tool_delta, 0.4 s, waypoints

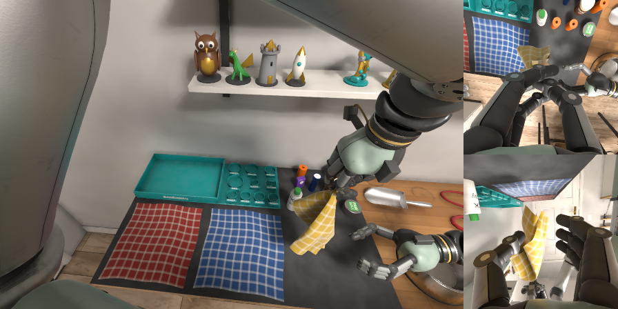R 325 521 198, -95 30 10, -10 0 -99, 46, tips 0 -33 145, 23 31 147, 0 31 147, -23 31 147. L 224 324 255, 1 98 17, 100 -1 0, 0, tips 0 -5 140, 23 15 138, 0 -15 152, -23 15 139. Base. Camera 651, 0 69 72, 100 0 0

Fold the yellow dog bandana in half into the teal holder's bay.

R497502501500497500501t500500500i500500500m500501500r500500500 L502499497500500512500t500484487i500500500m500533484r500500500 B500500500
